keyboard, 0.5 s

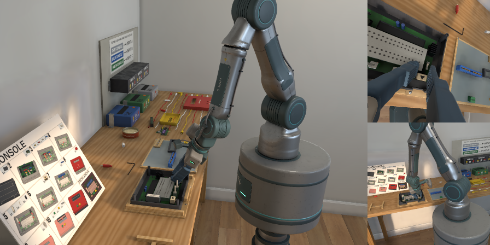R 0 626 1159, -47 84 27, 15 -23 96, 24. Base. Camera 660, 1 35 94, 100 -4 0

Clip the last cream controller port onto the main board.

> d1 r7 w1
